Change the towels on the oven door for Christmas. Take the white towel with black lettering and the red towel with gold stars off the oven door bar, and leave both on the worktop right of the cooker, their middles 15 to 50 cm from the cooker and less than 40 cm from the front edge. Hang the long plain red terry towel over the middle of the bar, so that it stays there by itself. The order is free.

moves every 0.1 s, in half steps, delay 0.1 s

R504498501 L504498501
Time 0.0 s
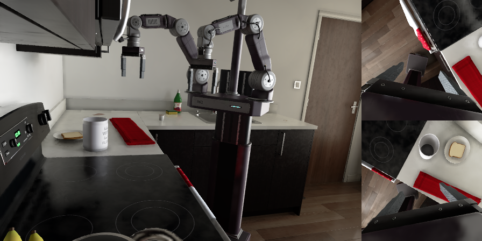C512 R435520593500600500412500547110e492450623 L525530558500600500412500548110e581446583

R504500499 L504502501
R504510501e500512500 L502510501e500512500
R504522501e500526500 L502524501e500526500
R504534501e500538500 L504536499e502538501
R503544499e500542500 L504544499e500542500
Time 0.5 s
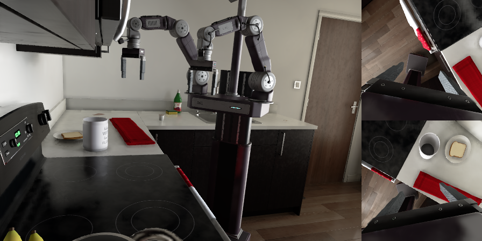C512 R436524593500600500412500547110e492454623 L525534558501600500412501548110e581450583

R503552499e500544500 L503550499e498544499
R504550499e500542500 L502550501e498544499
R504544501e502542501 L504546501e500542500
R504536501e502542501 L504538501e502542501
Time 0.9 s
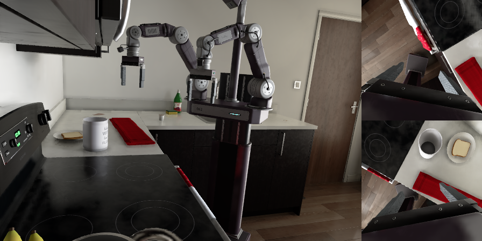C512 R435533593500600500412500547110e492461622 L525543558500600500412501548110e581457583

R504536501e500542500 L504538501e502542501
R504540501e500542500 L504540501e500542500
R504540501e500542500 L504540501e500542500
R502540501e500542500 L502540501e500542500
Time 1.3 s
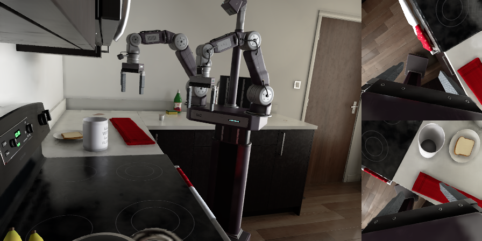C512 R436543593500600500412500547110e492472623 L525553558500600500412500548110e581468583

R503540499e500542500 L502542501e500542500
R504540499e500542500 L504542499e500542500
R504538499e502542501 L504540499e502542501
R504538501e500542500 L504538499e502542501
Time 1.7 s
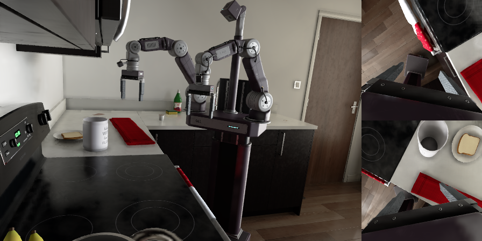C512 R435551593500600500412500547110e492478622 L525561558501600500412501548110e581475583

R502538501e500542500 L502538501e500542500
R502540501e500542500 L502540501e500542500
R502538501e500542500 L502540501e500542500
R504532501e502542501 L504534501e504542501
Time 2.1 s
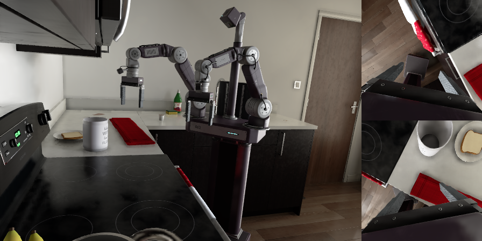C512 R435559593500600500412500547110e492487622 L525569558500600500412500548110e581483583

R504520501e502534501 L504520501e504534501
L504508501
hold
hold
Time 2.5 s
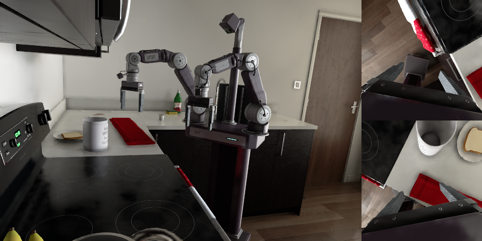C512 R436564593500600500412500547110e492494623 L525574558500600500412500548110e581490583

hold
hold
hold
R504506508494502500490 L505504487502502501493
R504514518484506498480 L506510472502506501487
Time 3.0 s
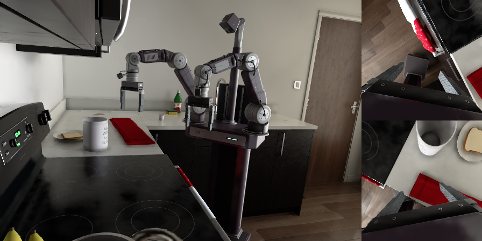C512 R435564593500600500412500547110e492493623 L525575558501600500412500548110e581490583

R503526535470514500500 L509520450504510501500
R499538551461522503470 L512530430505514504487
R496546566456534512500 L514540407504520506500
R494552578457544519490 L516546393504524508493
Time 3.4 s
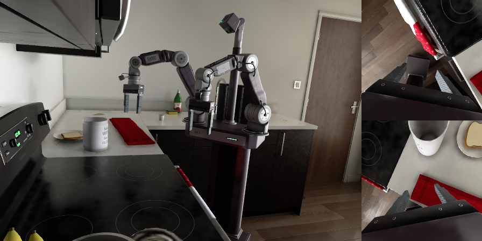C512 R435570600499598481417510554079e496490631 L526579548500600503415498553090e579492578

R493556587468552525500 L517548385500526511500
R491558590480556527497 L515548385498528512493
R491558590495552526500 L514548382495532515500
R493558587507544522500 L512548381492534516494
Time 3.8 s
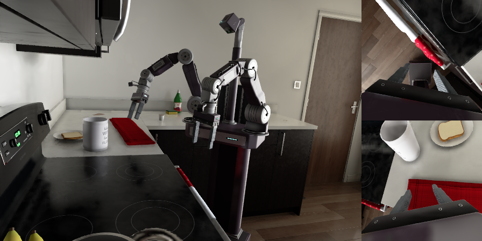C512 R433583619469587462441514580066e506486641 L529590523493600506429490570076e575501560

R496556571514534515500 L512546381488534515500
R499552551512522508500 L514548382484534516495
R501546528508512503500 L512548383480536514500
R500542511504506501500 L510548387478536514500
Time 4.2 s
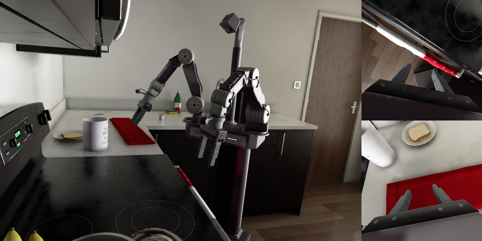C512 R431594633454586476459503591066e502487643 L532600499483598502450489586066e576513546

R501540503 L506550405479532512500
R502536501502500501500 L502554422482524509500
R502532501 L495558449487516506500
R502528501504498501500 L489562471490508503500
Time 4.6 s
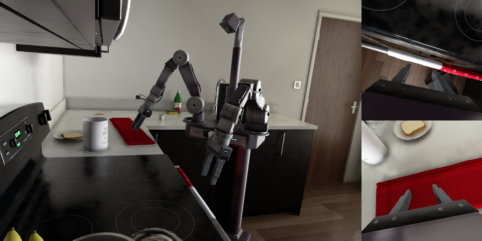C512 R431602633454586478461502592066e497489643 L532609482477597496468496595066e577523538

R502520501 L488558487
R501510503504500501500 L487548493
R501504503 L492534497
R504500501500500500500 L496522499
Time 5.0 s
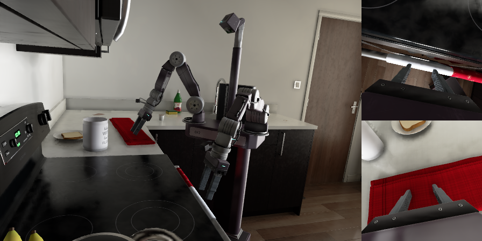C512 R431607633454586480460500592066e493491643 L530621478475597493471499596066e575532535

L498510499
L499502502
hold
hold
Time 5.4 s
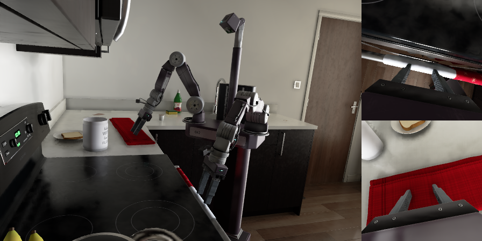C512 R432607633454586480460500592066e493491643 L529625478475597493471500596066e574534534

hold
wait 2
R504496501 L504496501
hold
L504498501
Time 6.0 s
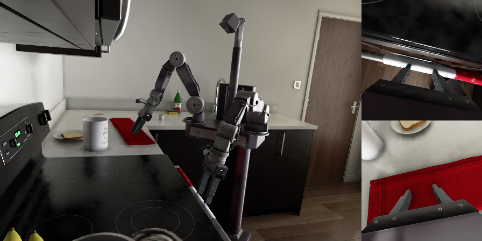C512 R432607633454586480460500592066e493491643 L529624478475597493471500596066e574534534

hold
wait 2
R502502501 L502502501
R502508501 L500508500
L498512499
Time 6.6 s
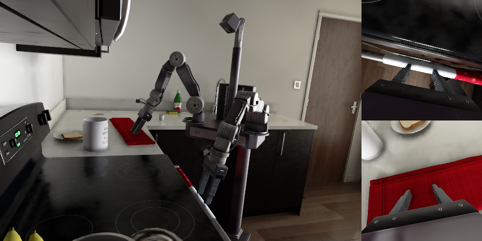C512 R432607633454586480460500592066e492492643 L529625478475597493471500596066e574535534

R503502503 L497510501
L500506500
R502500501
L500504500
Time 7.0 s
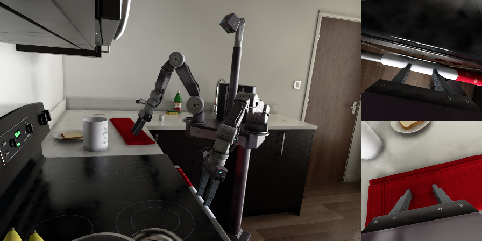C512 R432608634454586480460500592066e492492644 L529627478475597493471500596066e574536534

hold
R500502500
hold
hold
hold
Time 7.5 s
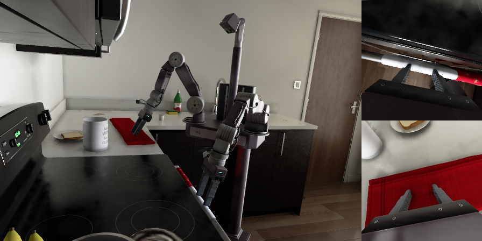C512 R432608634454586480460500592066e491492644 L529627477475597493471500596065e574536534

R500500500500500500490 L500506500500500500490
R500500500500500500490 L500506500500500500490
R500500500500500500490 L500504500500500500490
R501502498501500498490 L500504500500500500490
R501502498501500498490 L500506500500500500490
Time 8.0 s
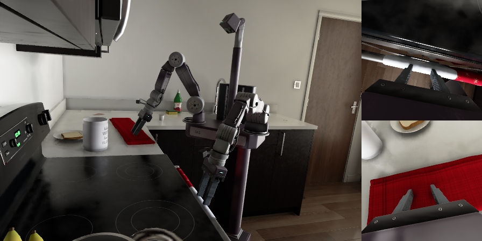C512 R432608634454586480460500592056e491492644 L529627477475597492471500596056e574536534

R500500500500500500490 L500506500500500500490
R500500500500500500490 L500506500502500501490
R500502500500500500490 L500504500502500501490
R501502498502500501490 L500506500500500500490
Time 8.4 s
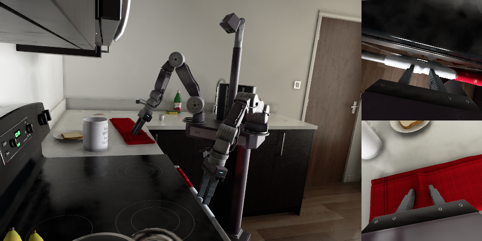C512 R432608634454587480460500592037e491492644 L529627477475596493471500596036e574536534

R501502498500500500490 L499506502500500500490
R500500500500500500490 L499506502500500500490
R498502499500500500490 L500504500501500498490
R500502500500500500490 L500504500501500498490
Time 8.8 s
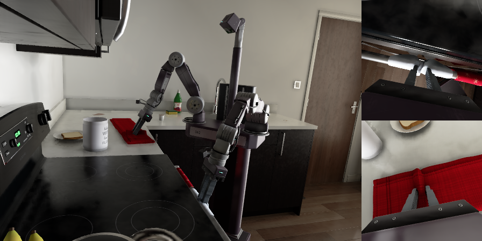C512 R432608634454586480460500592019e491492644 L529627477475596492471500596017e574536534

R501502498500500500491 L500506500500500500491
R500502500500500500491 L499506502500500500491
R500502500501500498493 L500506500500500500495
R498502499501500498493 L500506500502500501495
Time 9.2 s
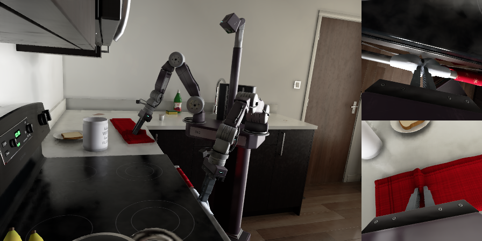C512 R432608634454586480460500592013e491492644 L529626478475596492471500596009e574536534

R499504497500500500494
R501504498500500500494
R500504500500500500494
hold
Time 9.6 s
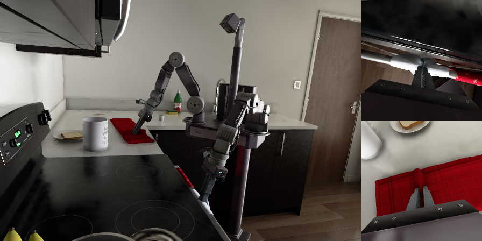C512 R432608634454586480460500592013e491492643 L529626477474596493471500596005e574536534

hold
hold
hold
hold
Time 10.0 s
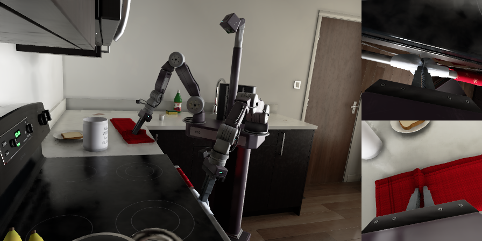C512 R432608634454586480460500592013e491492644 L529626477474596493471499596005e574536534

R499496496498500499500 L499496502
R500488494497500501500 L499484502
R501476492494498506500 L498462499
R501464490490498509500 L500442500
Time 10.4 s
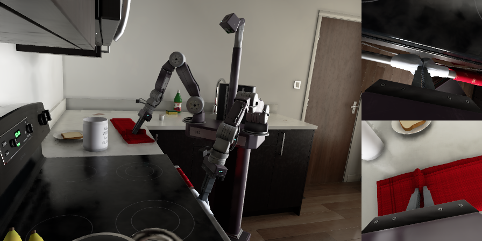C512 R432606633453586479460501592012e492492643 L528625478475597493471499596005e574535534

R503450486486498510500 L504420501500500500500
R504438482483496511500 L504404501
R503426480483492513500 L503392497497496501500
R502414475482490515500 L504386495492490504500
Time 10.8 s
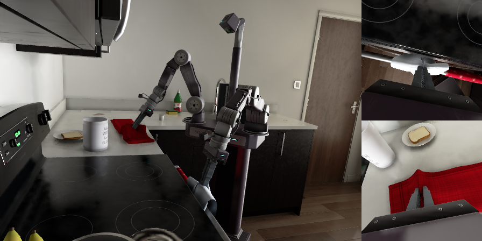C512 R432594629447578468457507590012e503487644 L528605477475596492470500595005e576525537

R504402470483484513500 L505376493487484506500
R508394467485480512500 L506370489484480509500
R511388462492472512500 L507364486481476512500
R515384457498466512500 L510362482478474515500
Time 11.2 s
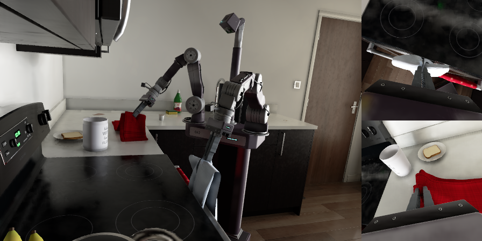C512 R433572622445570454444510582012e518484641 L529578475471593477457508590005e580511546

R517384451507462509500 L513364481477472517500
R519384447512460508500 L517370476476470519500
R518386443518460509500 L532384465477468522500
R519388441520460509500 L548400453479466522500
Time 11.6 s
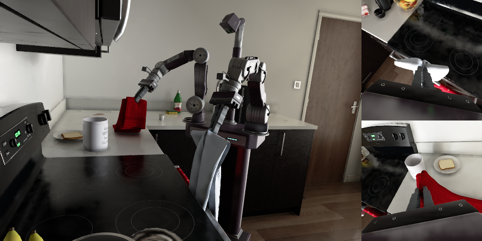C512 R436552613453571447427502568012e527484639 L532554470467585458440515578005e584501554

R521390435521460512500 L569422442483462519500
R524392432523462514500 L586440431485458518500
R529398425520464516500 L598454420485456518500
R532404422517466517500 L607462415485456518500
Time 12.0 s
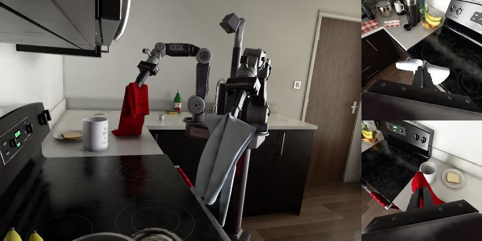C512 R441527598461577449411483542012e530484640 L549538455470573438416512554005e592497557

R541414421516468516500 L611466414485456518500
R548422419513470517500 L605468418485460518500
R556432418509472518500 L590472430486466516500
R564440421507472517500 L574478446487472512500
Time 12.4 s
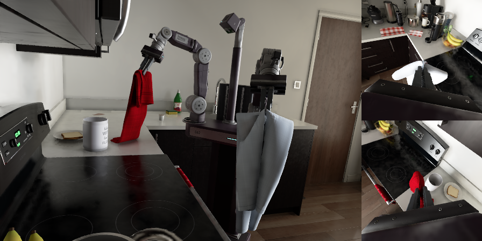C512 R450511581462578450407468521012e528484641 L570532439481563425404504528005e597499551

R572450422505472515500 L551482463488480509500
R581460420504472514500 L531488477492488506500
R589470421500472513500 L516492491
R598478420498470512500 L507496498
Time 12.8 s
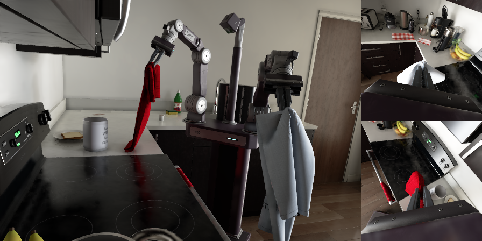C512 R466502564464576446409458502011e526484642 L578529433486558420402500518005e599501549

R606486421498468512500
R611494420498468512500
R612500418498468512500
R612502417496470511500
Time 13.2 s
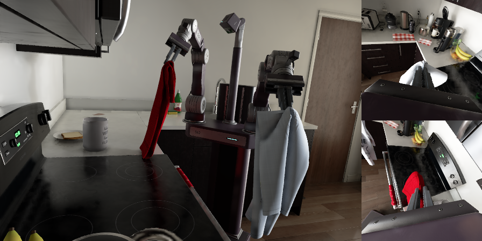C512 R488500547469572439415450484011e525484641 L578529433486558420402501518005e599501549

R610506416494472511500
R607508415494476511500
R603510411494478511500
R602512411492482512500
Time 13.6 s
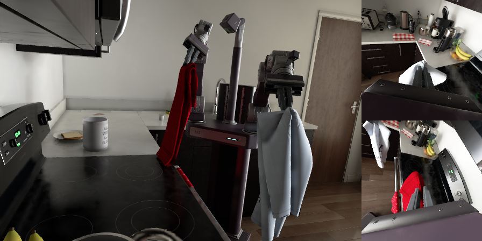C512 R510502529473568432423442473011e525484632 L578530432486558420402501518005e599501549

R598516407490484511500
R595518406488486511500
R588520408486490510500
R581520414486492510500
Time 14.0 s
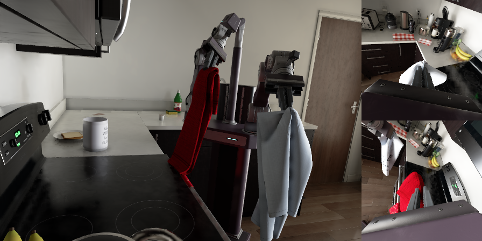C512 R530505510474561425430435472011e531488617 L578530432486558420402500518005e599501549

R572520423486494510500
R561518428485496507500
R552514438485496505500
R544512448485496505500
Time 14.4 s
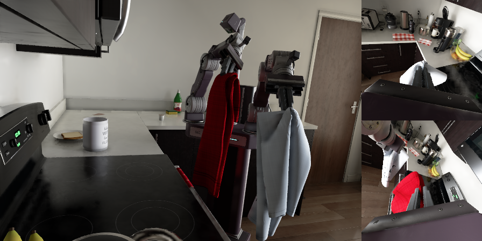C512 R542508496473553420434429476011e537493608 L578530432486558420402500518005e599501549

R534510459488498504500
R528508468490498503500
R518504479493498502500
R511502487
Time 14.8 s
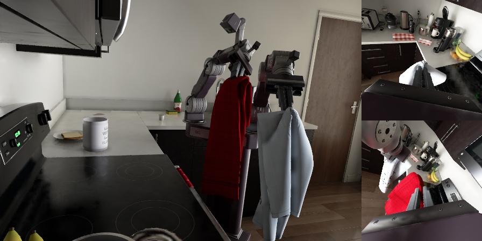C512 R550511487473547416436426480011e543499599 L578530432486558420402500518005e599501549

R506498496496500501500
hold
hold
hold
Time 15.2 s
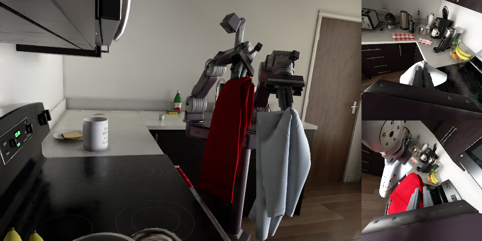C512 R551511486473545415436426481011e543500599 L578530432486558420402500518005e599501549

hold
hold
R496498505 L496496505
R495498507 L495496507
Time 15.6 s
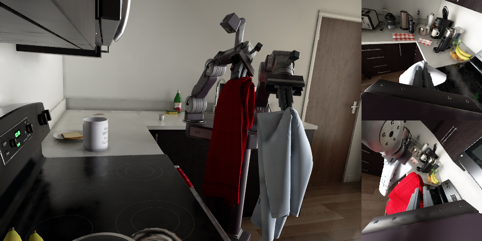C512 R551511486473545415436426481011e543500599 L578530432486558420402500518005e599501549

hold
hold
hold
hold
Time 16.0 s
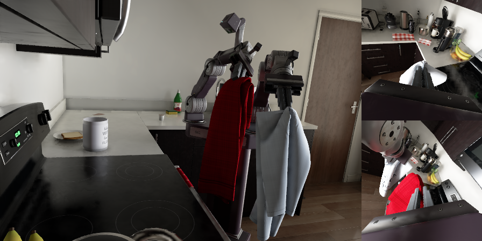C512 R551511486473545415436426481011e543499599 L578529433486558420402500518005e598501550

hold
hold
hold
hold
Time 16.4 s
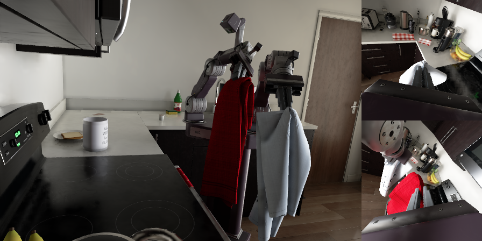C512 R551511486473545415436426481011e543499599 L578530433486558420402500518005e598501550

hold
hold
hold
hold
